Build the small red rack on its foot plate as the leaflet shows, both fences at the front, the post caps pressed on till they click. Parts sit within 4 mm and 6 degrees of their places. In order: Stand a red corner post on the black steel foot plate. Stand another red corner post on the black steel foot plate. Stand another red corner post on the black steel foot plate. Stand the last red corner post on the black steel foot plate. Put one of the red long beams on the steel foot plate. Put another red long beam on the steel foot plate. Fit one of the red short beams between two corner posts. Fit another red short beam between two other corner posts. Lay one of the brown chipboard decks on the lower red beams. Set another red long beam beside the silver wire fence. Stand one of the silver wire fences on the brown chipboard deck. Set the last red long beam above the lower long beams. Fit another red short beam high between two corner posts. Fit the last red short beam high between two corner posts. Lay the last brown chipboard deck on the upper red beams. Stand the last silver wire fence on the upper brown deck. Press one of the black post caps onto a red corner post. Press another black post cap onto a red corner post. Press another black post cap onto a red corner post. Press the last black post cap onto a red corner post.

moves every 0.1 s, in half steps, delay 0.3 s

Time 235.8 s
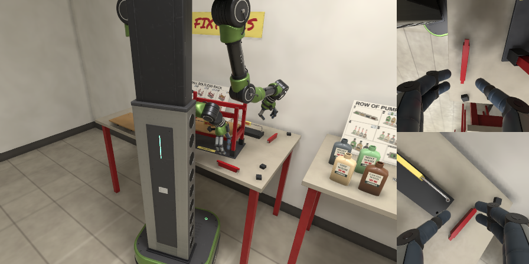C527 R618654606522591536597475504040t500471645i512528647m488528647e556589533 L537663515519597484560501580040t500529646i512473646m488472647e438594543

R526530470495572523500 L510508491501502502500
R525536473495570523500 L508512491501502504500
R521552474496562520500 L508524491
R516566478497552518500 L506540494
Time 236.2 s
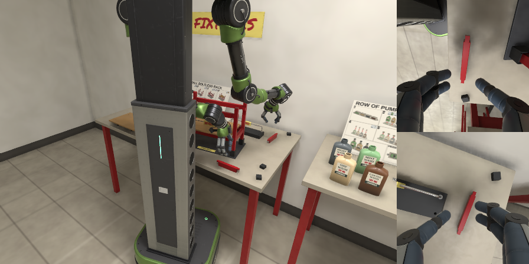C527 R623659601522594525593488466040t500471645i512528647m488528647e558589533 L539664514518597485560502580040t500529646i512473646m488472647e441593542

R510570484497534511500 L503552495
R504562492499518504500 L499554498
R501542496 L497538499
hold
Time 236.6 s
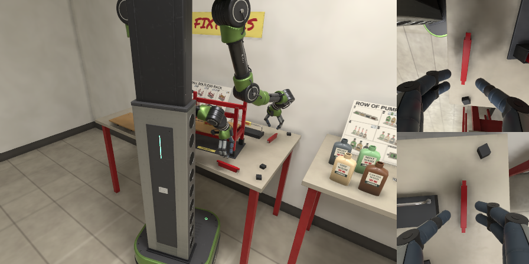C527 R626668597517597516577497437040t500471645i512528647m488528647e561588533 L541669513516598485560503580040t500529646i512473646m488472647e445592540

L497508499
L497502499
hold
hold
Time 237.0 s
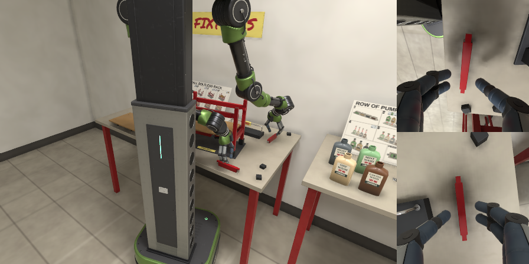C527 R627675597517598514574497433040t500471645i512528647m488528647e563587534 L541675513516598485560503580040t500529646i512473646m488472647e446592539

R494522500t500504500i500494500m500495500 L501522502t500495500i500504501m500506500
R492546501 L501546504498498501500
R492560503t500504500i500494500m500495500 L501562502t500495500i500504501m500506500
R494560502t500504500i500494500m500495500 L500560500t500495500i500506500m500506500
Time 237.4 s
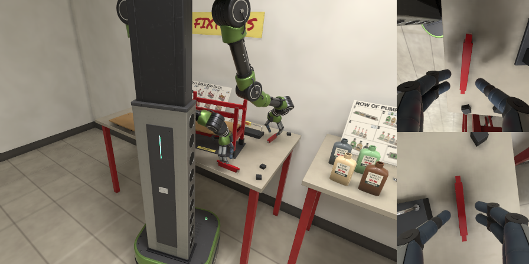C527 R627676597517598514574497433038t500472645i512527647m488527647e563587535 L541676513516598485560502580039t500529646i512473646m488473647e446592539

R497540499t500504500i500494500m500495500 L498542501t500495500i500506500m500506500
R497522497t500504500i500494500m500495500 L500522500t500495500i500506500m500506500
Rt500504501i500494500m500495500 L497508499t500495500i500506500m500506500
R496498499500500500500t500504501i500494500m500495500 Lt500495500i500506500m500506500
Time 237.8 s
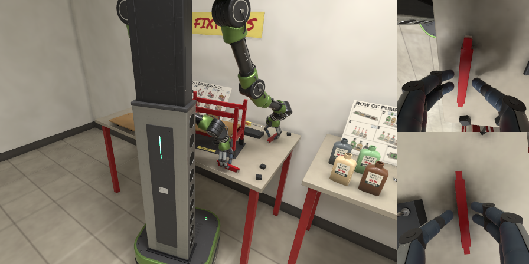C527 R626685597517598514574497433026t500477645i512519647m488521647e568584538 L541685513516597484560503580025t500522646i512479647m488480647e451591538

Rt500505500i500494500m500495500 Lt500495500i500506500m500506500
Rt500506500i500494500m500495500 Lt500495500i500506499m500506499
Rt500502500i500499500m500495500 Lt500499499i500502499m500502499
Ri500499499m500497500 Lt500489495i500509496m500510496
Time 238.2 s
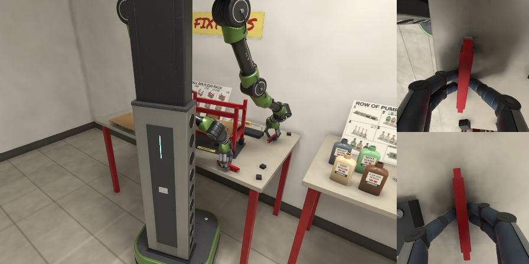C527 R626686597517598514574497433015t500482646i512513647m488515647e569583538 L541686513516597484560503580014t500517646i512486647m488486647e452590537

R499496498t500512495i500489496m500492497 L498496501t500479489i500517492m500518492
R499490498t500522489i500481492m500485493 L497490499t500472484i500522489m500523488
R497474499t500529484i500476488m500478489 L497474499t500473486m500523489
R497452499 L497454499t500475487
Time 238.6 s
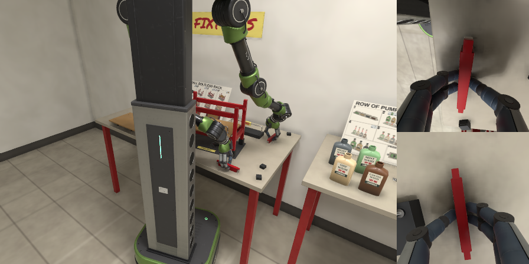C527 R626686597517598514574497433012t500483646i512512647m488513647e569583538 L541686513516597484560503580011t500515645i512487647m488488647e452590537

R497418499i500476488 L499418498
R494390502t500526486 L500392500500496500500
R481384513494498500500 L504394501493478498500
R466396526490496501500 L511416503484458497500
